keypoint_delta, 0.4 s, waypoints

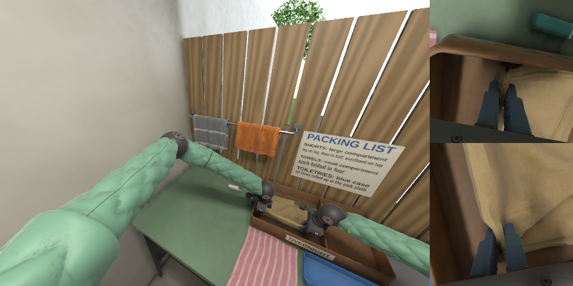R 462 744 469, -15 93 33, 48 -22 85, 11. L 275 744 573, 11 97 19, 48 -22 85, 8. Base. Camera 816, 0 46 89, 100 1 0

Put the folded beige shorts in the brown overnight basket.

R494516485493499492489505484 L493516487491505481495500489 B500500500
